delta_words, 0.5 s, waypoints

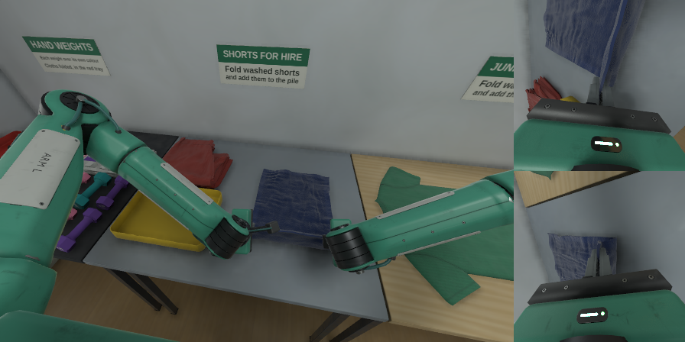R 236 567 311, 25 81 53, -1 55 -84, 3. L -19 571 352, 21 78 58, -3 60 -80, 3. Base. Head 9 43. Camera 1452, 0 69 73, 100 0 0

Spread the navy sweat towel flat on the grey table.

R left 3 down 34 near 34 tipaway 1 tipright 1 close 3 L left 9 down 34 near 33 tipaway 0 close 3 B500500500
